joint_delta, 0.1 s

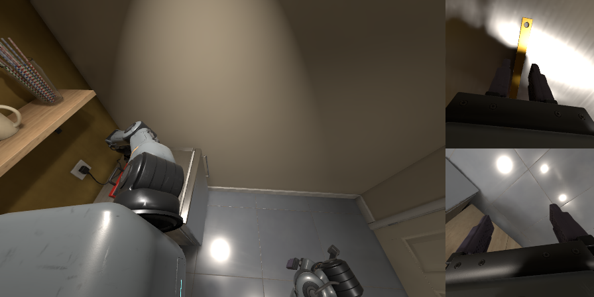R joints 23 -9 -43 85 35 -110 140, 461 43 172, 0 4 -100, 76 -64 -3, 94. L joints -46 61 -108 38 57 -3 28, -311 708 43, -1 14 -99, 100 5 0, 32. Torso joints 599. Base. Head 83 50. Camera 169 77 879, 8 64 -76, 99 -12 0

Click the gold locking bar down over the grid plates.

L499470513453488514513500 B500500500
